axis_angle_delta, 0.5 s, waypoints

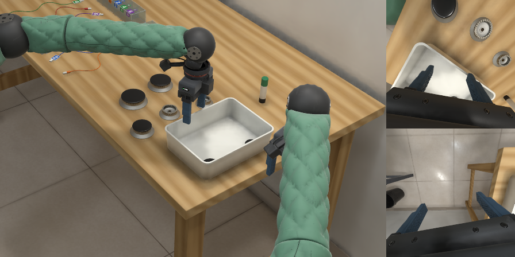R 736 -503 183, 0 0 -100, 0 100 0, 110. L 872 -106 95, 0 1 -100, 97 22 0, 74. Camera -206 -969 1150, 61 49 -63, 65 -76 4

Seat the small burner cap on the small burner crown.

right position: 0.0 0.0 0.1; rotation: -0.57 -0.82 0.04 0.1
left position: -5.9 -11.4 0.1; rotation: -0.32 0.15 0.94 1.0
